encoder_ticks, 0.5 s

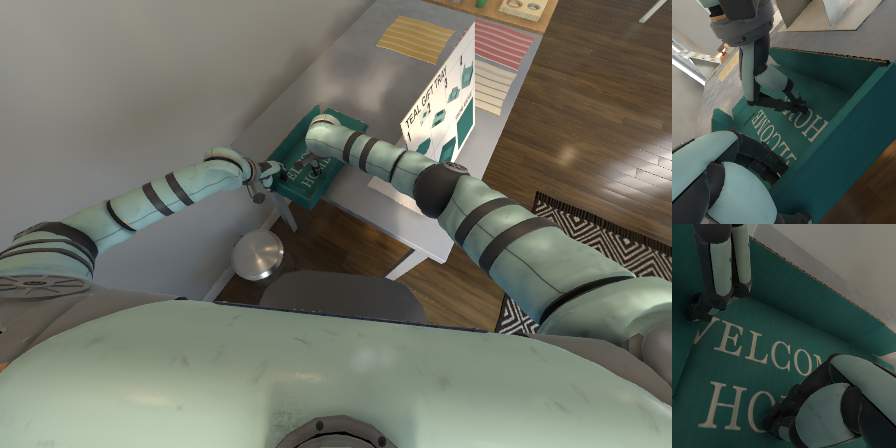R joints 67 -2 -65 46 64 -69 50, 506 112 813, -20 -12 -97, 83 51 -24, 0, tips 11 40 103, 18 36 103, 3 40 104. L joints 24 56 -42 113 53 -60 44, 433 218 837, 1 0 -100, -89 45 -1, 32, tips 13 -21 103, 18 -66 105, 3 -67 105. Torso joints 296. Base. Head 6 63. Camera 88 7 1400, 39 4 -92, 10 -100 -1
2811,2030,1306,2569,2781,1266,2618,0,11,40,103,18,36,103,3,40,104,2317,2688,1572,3332,2655,1360,2551,32,13,-21,103,18,-66,105,3,-67,105,296,0,0,2048,2113,2765

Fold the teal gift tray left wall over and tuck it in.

2807,2023,1303,2551,2775,1282,2608,0,15,52,97,17,31,101,4,37,103,2322,2685,1568,3325,2660,1355,2549,26,13,-23,103,18,-61,105,4,-64,105,295,0,0,2048,2113,2765
